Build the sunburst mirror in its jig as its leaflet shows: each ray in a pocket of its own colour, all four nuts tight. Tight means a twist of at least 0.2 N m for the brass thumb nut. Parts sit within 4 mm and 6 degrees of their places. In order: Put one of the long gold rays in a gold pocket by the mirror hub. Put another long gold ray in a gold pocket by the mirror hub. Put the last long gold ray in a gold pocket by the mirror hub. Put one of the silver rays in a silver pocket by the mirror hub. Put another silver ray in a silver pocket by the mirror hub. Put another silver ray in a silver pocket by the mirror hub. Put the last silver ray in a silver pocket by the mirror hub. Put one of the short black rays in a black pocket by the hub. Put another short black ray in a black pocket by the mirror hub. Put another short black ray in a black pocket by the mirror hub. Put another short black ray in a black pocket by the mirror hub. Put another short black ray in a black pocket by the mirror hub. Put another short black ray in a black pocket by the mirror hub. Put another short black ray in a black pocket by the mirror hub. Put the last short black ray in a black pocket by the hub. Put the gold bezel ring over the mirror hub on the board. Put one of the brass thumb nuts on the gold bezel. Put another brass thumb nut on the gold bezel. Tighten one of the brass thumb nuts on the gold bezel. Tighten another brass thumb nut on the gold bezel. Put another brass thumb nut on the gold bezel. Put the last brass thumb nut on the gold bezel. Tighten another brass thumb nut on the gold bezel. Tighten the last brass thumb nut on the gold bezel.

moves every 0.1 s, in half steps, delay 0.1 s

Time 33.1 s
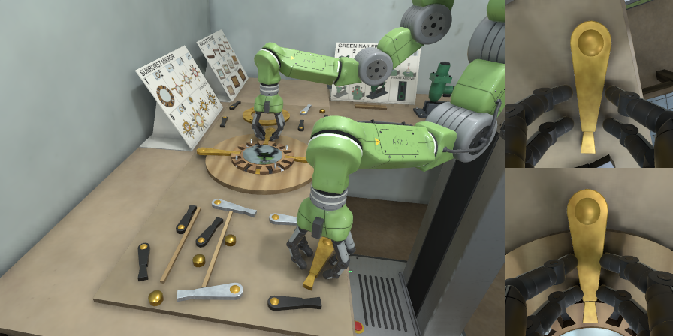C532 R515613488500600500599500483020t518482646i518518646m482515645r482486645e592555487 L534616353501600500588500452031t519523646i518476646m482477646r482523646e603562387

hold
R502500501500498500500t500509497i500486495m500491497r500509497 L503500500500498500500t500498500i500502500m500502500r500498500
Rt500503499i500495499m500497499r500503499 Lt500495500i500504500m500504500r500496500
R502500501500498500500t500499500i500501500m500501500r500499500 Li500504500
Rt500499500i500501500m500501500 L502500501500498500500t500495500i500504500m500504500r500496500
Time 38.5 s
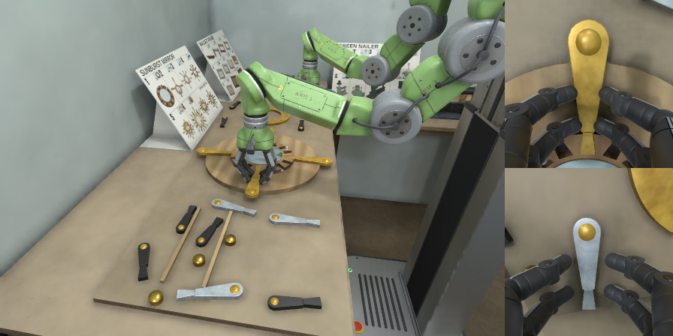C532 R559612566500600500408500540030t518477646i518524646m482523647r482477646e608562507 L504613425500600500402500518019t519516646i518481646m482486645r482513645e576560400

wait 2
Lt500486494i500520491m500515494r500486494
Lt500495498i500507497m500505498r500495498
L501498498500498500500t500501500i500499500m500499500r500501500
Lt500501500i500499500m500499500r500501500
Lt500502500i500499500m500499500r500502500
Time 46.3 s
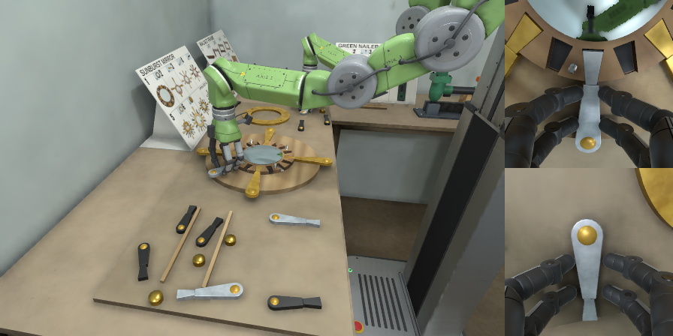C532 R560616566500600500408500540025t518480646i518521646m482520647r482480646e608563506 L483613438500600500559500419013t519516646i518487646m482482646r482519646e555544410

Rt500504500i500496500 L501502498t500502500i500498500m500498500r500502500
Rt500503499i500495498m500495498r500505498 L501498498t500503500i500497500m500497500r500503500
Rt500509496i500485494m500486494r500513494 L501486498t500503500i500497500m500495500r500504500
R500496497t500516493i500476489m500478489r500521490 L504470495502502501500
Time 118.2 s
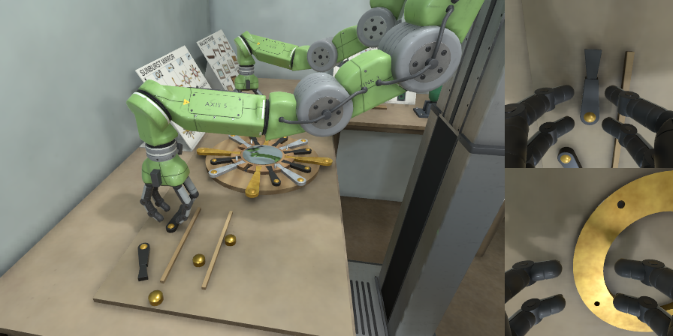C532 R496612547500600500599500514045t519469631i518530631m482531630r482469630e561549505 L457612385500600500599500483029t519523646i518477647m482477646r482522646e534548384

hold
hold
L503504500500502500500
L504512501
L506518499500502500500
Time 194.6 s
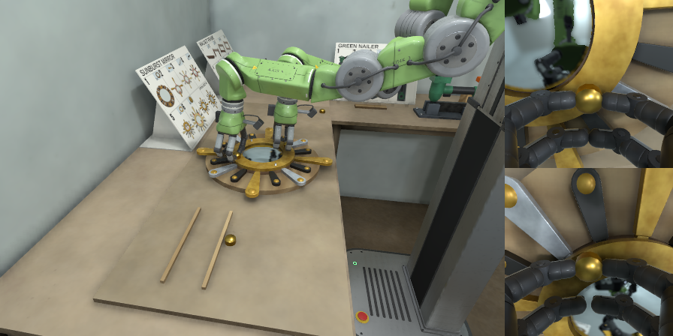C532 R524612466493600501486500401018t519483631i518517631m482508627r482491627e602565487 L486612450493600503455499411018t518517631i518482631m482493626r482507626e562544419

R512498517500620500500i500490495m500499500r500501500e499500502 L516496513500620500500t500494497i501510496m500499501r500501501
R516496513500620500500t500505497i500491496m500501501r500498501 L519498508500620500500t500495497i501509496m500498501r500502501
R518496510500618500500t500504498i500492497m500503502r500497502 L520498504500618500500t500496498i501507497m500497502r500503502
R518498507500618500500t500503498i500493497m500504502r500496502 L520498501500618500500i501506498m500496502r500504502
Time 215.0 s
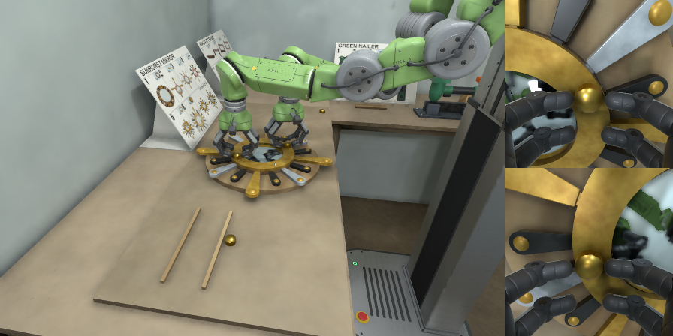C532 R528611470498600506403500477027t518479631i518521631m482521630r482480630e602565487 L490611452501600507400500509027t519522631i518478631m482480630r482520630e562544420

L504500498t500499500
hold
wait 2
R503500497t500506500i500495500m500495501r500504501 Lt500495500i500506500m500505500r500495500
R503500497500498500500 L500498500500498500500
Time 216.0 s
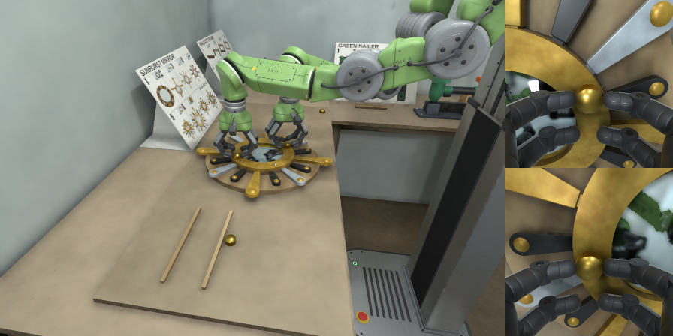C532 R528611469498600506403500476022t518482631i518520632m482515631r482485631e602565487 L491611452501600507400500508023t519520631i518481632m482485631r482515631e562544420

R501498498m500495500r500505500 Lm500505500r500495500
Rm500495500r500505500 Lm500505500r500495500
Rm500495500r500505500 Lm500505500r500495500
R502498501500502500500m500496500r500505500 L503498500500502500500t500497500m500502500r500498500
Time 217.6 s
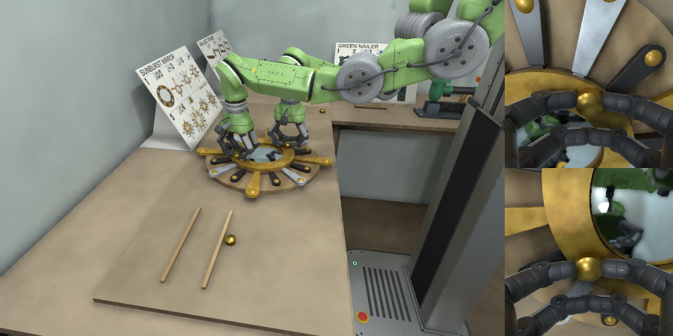C532 R531612469502600507405500531018t518483631i518517631m482505629r482495629e602566486 L492612451504600506419500559018t518517631i518483631m482495629r482505628e562545419

R504498498500522500500 L507496503500522500500
hold
hold
Rt501514491i500480488m500482488r500517488 L508498506t500487492i500518489m500515489r500485489
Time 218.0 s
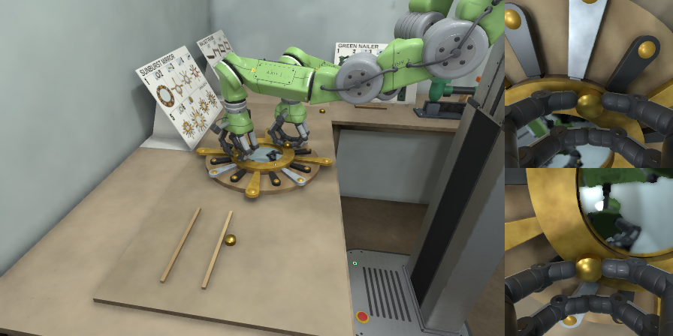C532 R531611469503600507410500544018t518483631i518518631m482505629r482495629e602566486 L493612450505600505429500570018t518517631i518483631m482495629r482505628e562545419

Rt500505498i500492497m500493497r500507497 L508498506499500502500t500495498i500507497m500506497r500494497
R502498501500500500500t500499500i500500501m500500501r500500501 Lt500501500i500499500m500500501r500500501
Rt500499500i500501500m500501500r500499500 L508498506500500500500t500502500m500499500r500501500
Rt500499500i500502500m500501499r500499499 Lt500503500i500498500m500499499r500501499
Rt500498499i500502499m500502498r500498498 Li500498500m500498499r500502499
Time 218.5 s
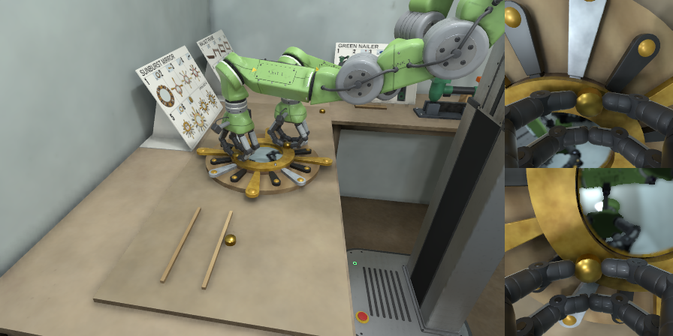C532 R531611468503600507410499544021t518481632i518519632m482506631r482493631e602566486 L493612451505600505429500570021t518519631i518481631m482493630r482507630e562545419

Rt500495499i500505499m500507499r500493499 Lt500505500i500495500m500493500r500507500
R502498501t500490500i500511499m500517501r500484501 L503496500t500508500i500489499m500484501r500516501
R503484500t500494500i500508499m500516501r500485501 L503482500t500505499i500491499m500485501r500515501e499504502
R504468501t500499500i500503500 L504468498t501501500i500496500m500489501
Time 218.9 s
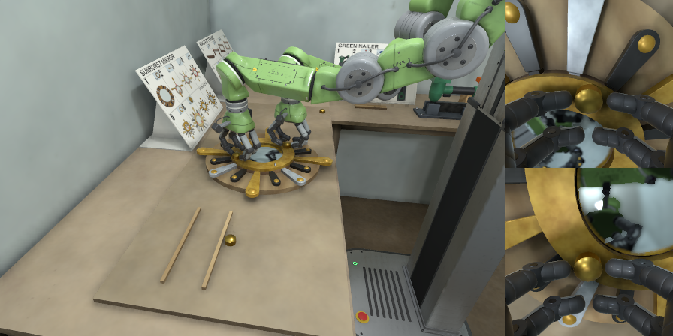C532 R531611469503600507410500544033t518475631i518524631m482514630r482486630e602566486 L493611451505600505429500570033t518525631i518476631m482486630r482514629e562545419

R507462513500496500500t500502499i500498500 L503462493500490500500t501499500i500502500r500505501
R514464530500486500500i500497500 L504466485500474500500t500499500i500504500
R525478554500472500500 L503478474500450500500
R535492575501460498500t500501500 L503492461500430500500
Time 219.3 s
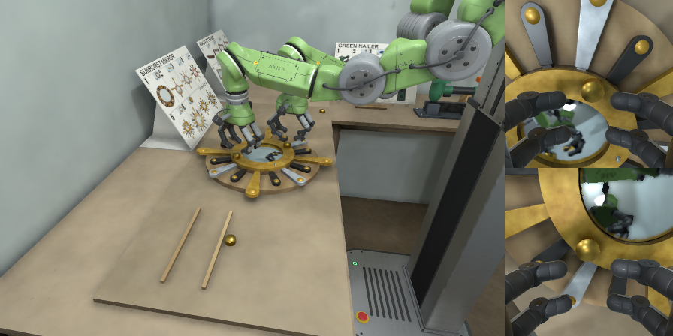C532 R532605472502600506409499540036t518474631i518526631m482524630r482476630e602565487 L493605450504600505423499564036t519526631i518473631m482475630r482524630e563545418

R542500594501450498500e554494531 L504500451500414500500
R548500606501444498500 L504500447500402500500
R550500613500440500500 L504498444500396500500e519514474
R552502614501440498500 L505502443501396498500
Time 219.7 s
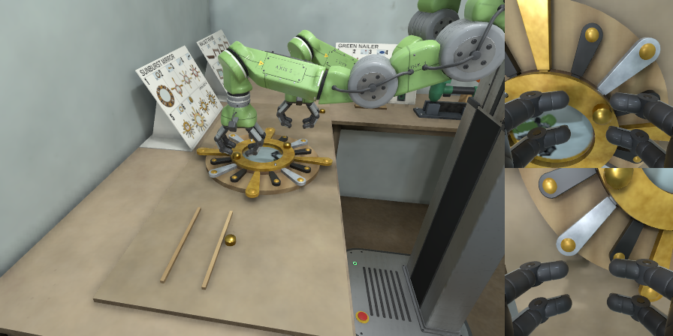C532 R540603490500600507400499507034t518475630i518526631m482525630r482476630e614564494 L493604440500600507400499509035t518526631i518475631m482475631r482525631e568545413

R550500613503440500500 L501498444500396500500
R549500614503440500500 L504498444498394499500
R550500613503440500500 L504498444500394500500
R550500613503440500500 L503500446500396500500
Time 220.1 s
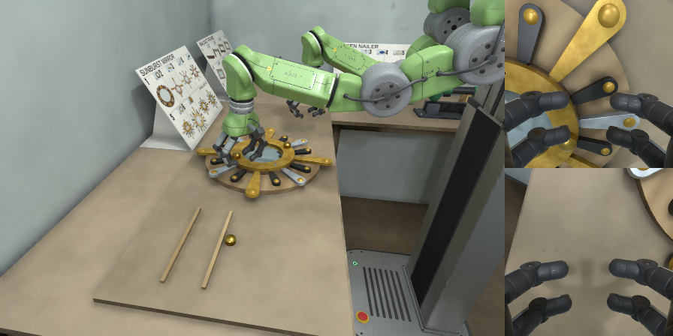C532 R551604514497600506407499464034t518475630i518526631m482525630r482476630e625565497 L494604428495600505422500438035t518526631i518475631m482475631r482525631e572548408

R552500614503438500500 L503500443500396500500
R550502616503438500500 L504500444500396500500
R549518614503440500500 L504498444500394500500
R548534612503442500500 L501498444500394500500
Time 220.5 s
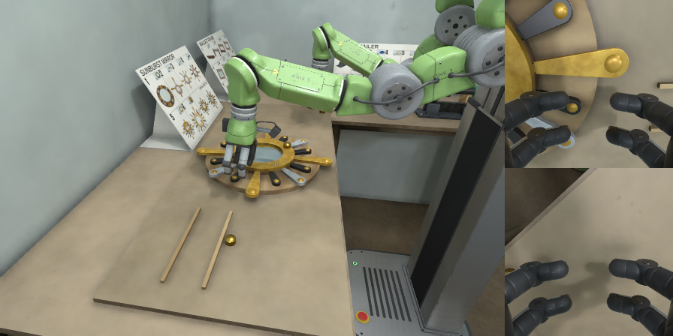C532 R561604538494600504431499427034t518475630i518526631m482525630r482476630e629564498 L494604417492600501486500401035t518526631i518475631m482475631r482525631e575548404

R543542599503448500500 L501500444500394500500
R535540580503458500500 L501500444500396500500
R524530556503472500500 L503498443500396500500
R516520534503482500500 L503498443500394500500
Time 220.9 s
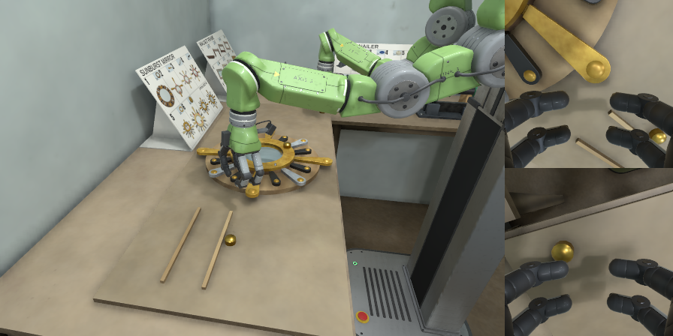C532 R570612558493600501463499407034t518475631i518526631m482525630r482475630e626564502 L494604405494600496559500419035t518526631i518475631m482475631r482525631e575546401

R509510515 L503498443500394500500
L503498443500396500500
L503498443500396500500
R501500498501500498500 L503498443500394500500
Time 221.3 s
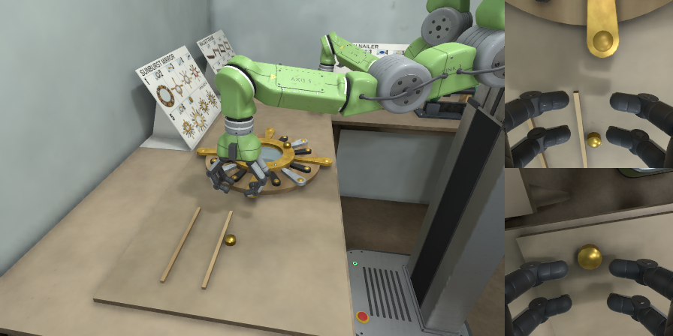C532 R572614563493600502470499405034t518475631i518526631m482525630r482475630e626564503 L494604393499600493598500482035t518526631i518475631m482475631r482525631e573542398

L501498444500394500500
L501500444500394500500
L503516443500396500500
L504532444499398502500e483500473
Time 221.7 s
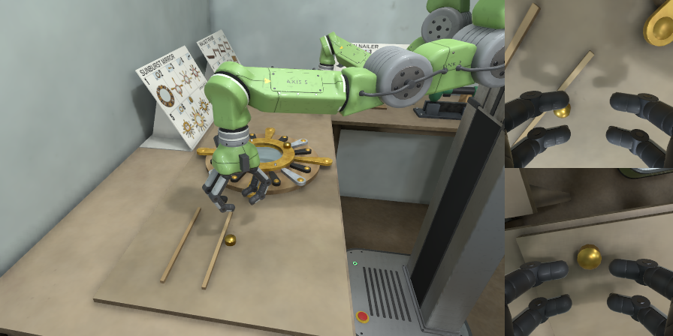C532 R572615562493600502470500405034t518475631i518526631m482525630r482476630e626564503 L494604381504600495583500556035t518526631i518475631m482475631r482525631e569537393

L504540451499410502500
L502538460499428502500
L501528473500450500500
L503520484500470500500
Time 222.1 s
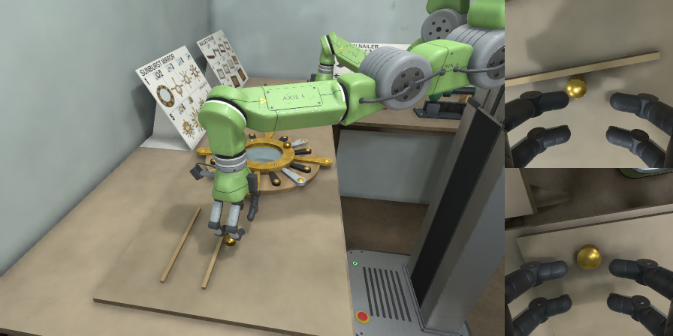C532 R572614562493600502470500405034t518475631i518526631m482525630r482475630e626565503 L495612371506600498532500595035t518525631i518475631m482475631r482525631e565537388

L503508493499486502500
R502498501
hold
hold
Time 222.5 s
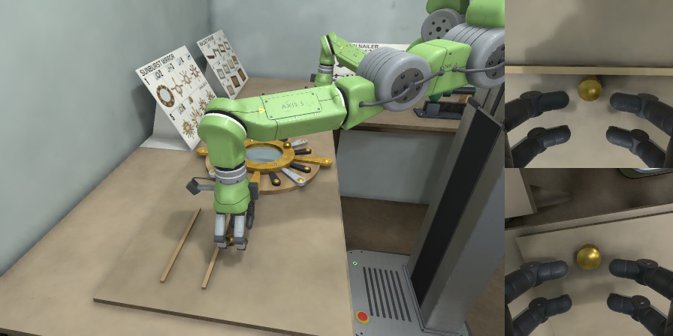C532 R572614562494600502470500405034t518475631i518526631m482525630r482476630e625565503 L495614369507600499518500598035t518525631i518475631m482475631r482525631e565537387

L502500501500500500500
hold
R501500498
hold
R500500500
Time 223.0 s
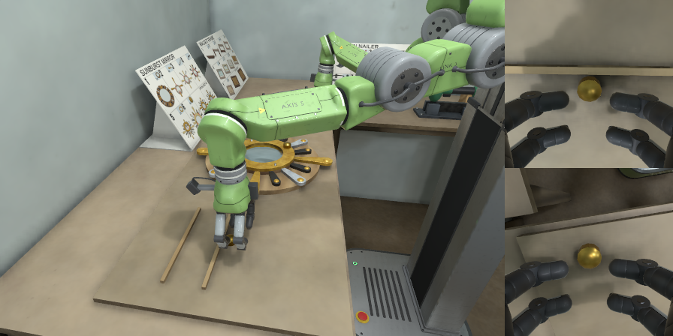C532 R572614562494600502470500405034t518475631i518526631m482525630r482476630e625565503 L495615369507600499518500598035t518525631i518475631m482475631r482525631e564537387

hold
hold
hold
R503506500 L501506498
R503514500 L501512498
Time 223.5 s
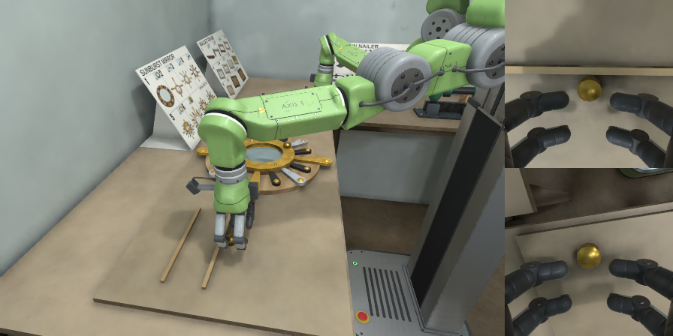C532 R571615562493600502470500405034t518475631i518526631m482525630r482476630e625565503 L495615369507600499518500598035t518525631i518475631m482475631r482525631e565537387

R503522500 L503518500
R501522498 L503520500
R501518498 L503518500
R502510501 L503510500
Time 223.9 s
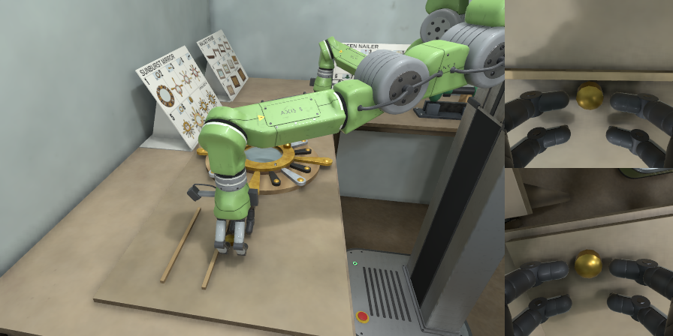C532 R572619562494600502470500405034t518475631i518526631m482525630r482476630e626566503 L495619369507600499518500598035t518525631i518475631m482475631r482525631e564538386

hold
hold
hold
Rt500505500i500494500m500495500r500505500 Lt500494500i500506500m500505500r500494500
R501500498499498502500t500511500i500489500m500489500r500510500 L500500500500498500500t500489500i500511500m500511500r500489500
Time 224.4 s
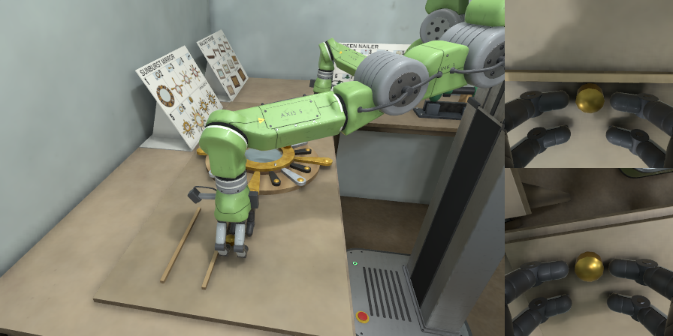C532 R572620562494600502470500405033t518475631i518525631m482525630r482476630e626566503 L495620369507600499518500598034t518525631i518475631m482475631r482525631e564538386

Rt500502499i500497499m500497499r500503499 Lt500496499i500506498m500506498r500494498
R503498500500498500500t500505497i500490495m500490495r500510495 Lt500502500i500501500m500501500r500499500
Rt500510493i500482489m500484489r500516490 L503498500t500504500m500503500r500497500
Rt500514492i500479487m500480487r500520488 Lt500497498i500509496m500509497r500491497
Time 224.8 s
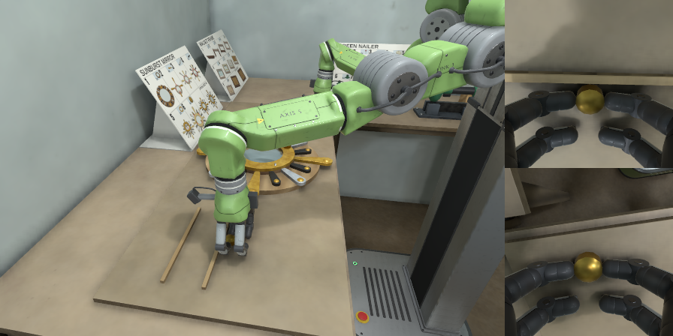C532 R572620562493600502472500404020t518482629i518517629m482514627r482486627e626566503 L495620369507600499517500599024t518521631i518481630m482482630r482518630e563538386

Rm500487493r500513493 Lt500488494i500519490m500518490r500481490
R500496500t501517492i500477487m500489497r500511496 L502496501t500483491i500525485m500523485r500477485
R500484500500502500500i500476487m500489496 L502482501m500516490r500484489
R501468498502500501500m500489495r500512494 L503466503t501483491i500524486m500514493r500486492
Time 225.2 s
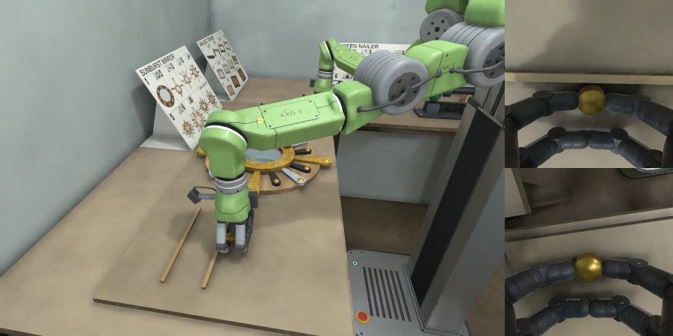C532 R572619562493600502471500404018t518483630i518518630m482506624r482494625e626566503 L495620369507600499517500598019t518519630i518485629m482494625r482506625e564538386

R496456492500488500500t500514492i500478488m500492496r500509495 L508454512t501484491i500522487m500512494r500488493
R487448481500472500500t500510494i500483491m500496498r500504498 L516448528500496500500t501486493i500520489m500510496r500490495
R475444467500452500500t500507496i500487494m500500501r500501500 L525444554500490500500t500489494i500517491m500507497r500493496
R465446454500432500500t500505497i500490495m500503502r500498501 L533446576501486498500t500492496i500513494m500503499r500497499
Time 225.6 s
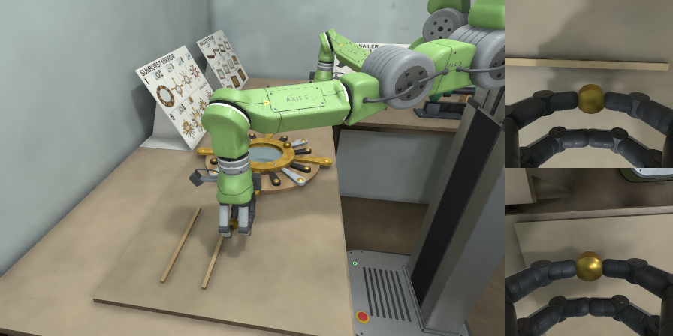C532 R569610560493600502484500401018t519483631i518518631m482506625r482494626e625564503 L497610373506600499515500599018t519519631i518484630m482495626r482506627e567536388

R454466442498414499500t499504498i500492497m500505503r500496502 L541466595501484498500t499494497i500510495m500500501r500499500
R448486434498400499500t499503498i500494497m500505502r500495502 L547488608501480498500t500496498i500508497m500498501r500501501
R444498429500396500500i500495498m500504502r500495502 L550500613500478497500t500497498i500506497m500497501r500502501
R444500429499394502500r500497501 L549500614501478498500i500505498m500497501r500503501e543506535
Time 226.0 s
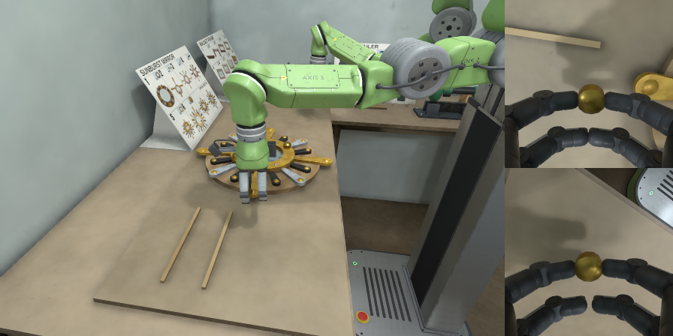C532 R559604547494600497547500412019t518483631i518518631m482511628r482489628e623560503 L505604393506600499503500600019t519519631i518484631m482493628r482507628e577534396

R446500427499394502500t500505497i500492496m500498499r500501499 L549500614501480498500t500497499i500504499m500497502r500503502
R444498426499394502500t501507496i500488494m500495496r500506497e484492500 L552502614501480498500m500497501r500503501e536510529
R444498426499394502500t501509496i500486493m500493496r500507496e483500499 L552502614501480498500i500505498m500499501e533510527
R443498428499396502500t500509496m500494497r500506497 L550502613503480500500r500500499e527514524
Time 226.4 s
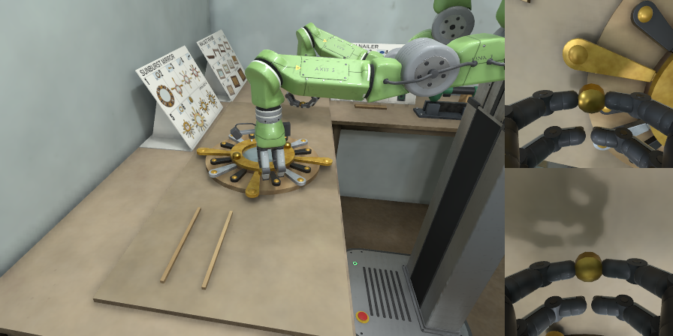C532 R547604532498600494595500469019t519483630i518518630m482508626r482491627e618557503 L515604416506600500488501599020t519520631i518484631m482489629r482510629e586535403

R442498429500396500500m500497499r500503499e474492500 L543500599503482500500t500496498i500506497m500501499r500498499e519510521
R442498429500394500500t500508496i500487494m500499500r500501500e475498495 L537504579503484497500t500495498i500508496m500502499r500497499e512504517
R444498426498394499500i500488494m500500501 L525508554501488498500m500503499r500497499
R443496428498394499500t500506497i500490495m500501501r500499501 L516512534t500494497i501509495m500503498
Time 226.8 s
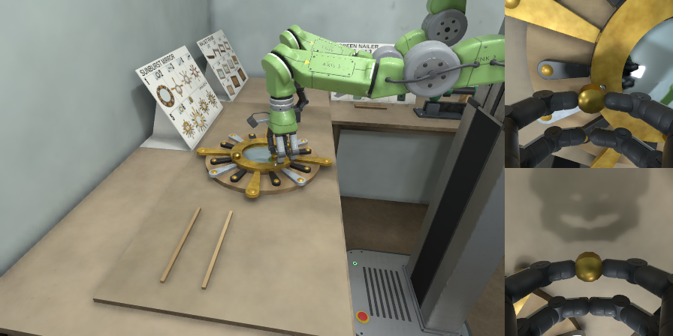C532 R535604517503600495590500544018t519483630i518518631m482506626r482493626e609556502 L523605435506600501476501597019t519519631i518484631m482490629r482509628e591537407

R443496428499396502500t500505498i500491496m500502501r500498501 L509510515503498500500i501508496m500502499
R444498426499396502500t500504498i501492496m500503501r500497501 Lt500495498i501507497
R444498426499394502500i501493497m500503501r500497501 Li501507497m500499500
R446498427499394502500t500504498i501494497m500503501r500497501 Lt500496498i501506497r500501500
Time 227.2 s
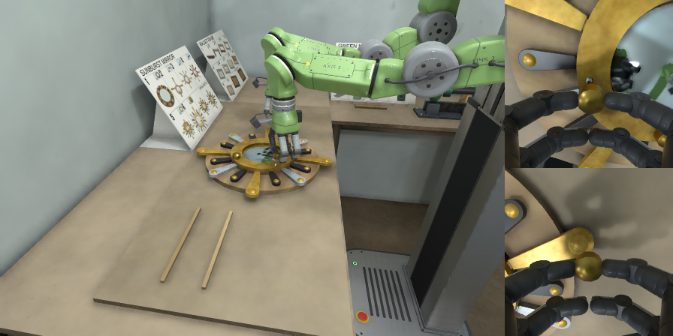C532 R523604502507600498535499594019t519483631i518518631m482509627r482491627e597550499 L524606438506600502474500597019t519519631i518484631m482492628r482508628e592538408

R446498427499394502500t500505498i501493497m500501501r500499501 Li501506498m500498501r500502501
R446498430497398503500t500506497i501491496m500499499r500502499 Lt500497498i501505498m500498501
R452500438497410503500t500507496i501489495m500497498r500504498 Li501505498
R462502451500426503500m500497498 Li501505498
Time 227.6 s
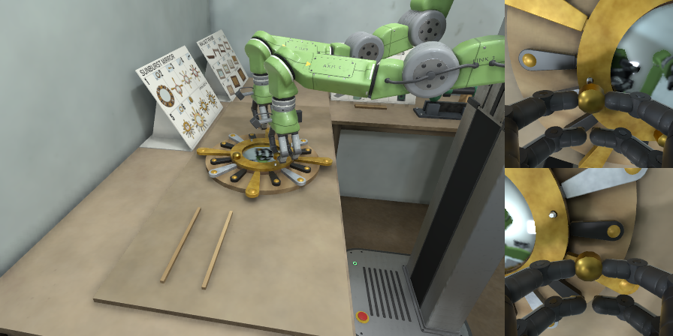C532 R511604487507600503462500592019t519483631i518518631m482510627r482490627e585544492 L524606438506600502474500597019t519520631i518484631m482490628r482509629e592538408

R475506467500450503500i501489495m500497499 Lt499496498i501506497m500501500
R485510480499470502500i501489495 Lt499495498i501507496r500499499
R495508491499486502500 Lt500495498i501508496m500502499r500498499
Rt500506497i501489495m500500501 Li501508496
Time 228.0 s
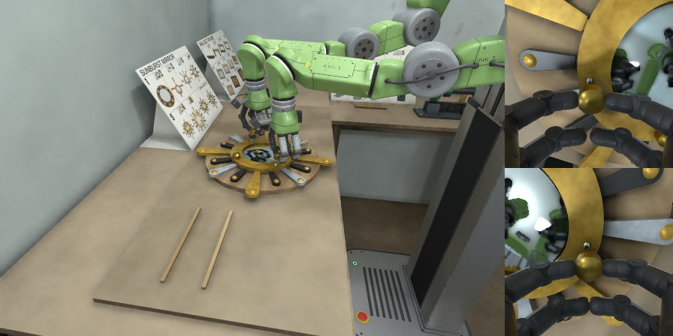C532 R506606480506600505433500574018t519483630i518518631m482507626r482493626e580541488 L524606438506600502474500597019t518519631i518484630m482491628r482509628e592538408

R502498501499500502500i501490496m500501501r500499501 Li501508496
R502496501499500502500t500505498i501491496m500502501r500498501 Li501508497
Ri501492496 Li501507497
R500500500t499504498i501492497m500502501r500498501 Lt500496498i501506497m500499500r500501500
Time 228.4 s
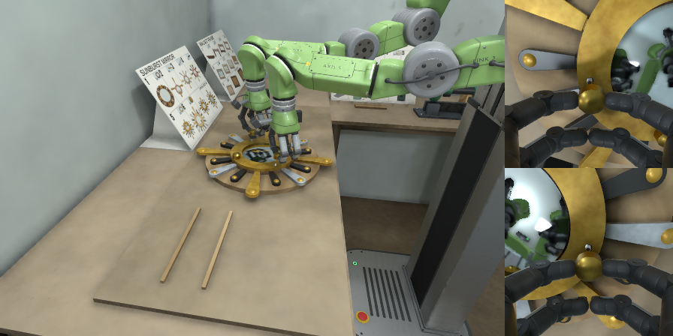C532 R506606480505600505433500574019t519483631i518518631m482508627r482491627e580541488 L524606438506600502474500597019t519520631i518484630m482492628r482508628e592538408

R498502496i501493497r500498501 L497502497i501506497
R495506493i501492497 L491506495i501506498m500499501r500501501
R495508493t500505498i501492496r500500501 L491508495i501506498
R498510496t501506497i501491495m500499499r500501499 L497508497i502506497
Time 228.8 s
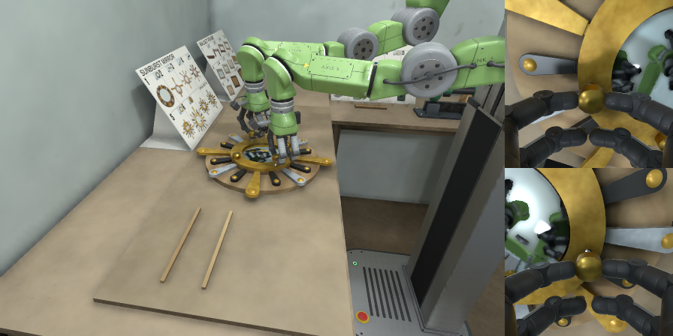C532 R505607479505600505433500574019t518483631i518518631m482510628r482490628e579541488 L523607438506600502474500597019t519520631i518484631m482491628r482509628e591538408

R501508498i501490495m500498499r500502499 L501508498i502507497
R503508500t500506497i501490496 L503508500i502506497
R503506500t500507497i501490495r500502499 L503508500i502506497
R502508501i501490495 L503508500t500496499i502506497
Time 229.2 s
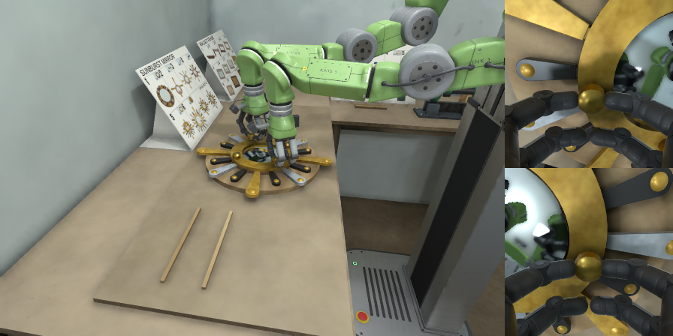C532 R505610479505600505433500574019t518483631i518518631m482508627r482491627e578541487 L523610437507600502474500597019t519520631i518484631m482491629r482509629e590539408

R503506500500510500500t500506497i501490496 L501506498500510500500i502506497
R504504498500526500500i502491496r500499500 L501502496500526500500i502506497
R505500494499550502500i502491496m500501500r500499501 L501500493500550500500i502506497
R508500491499572502500t500505497i502492496r500498501 L500500490500572500500i502506497
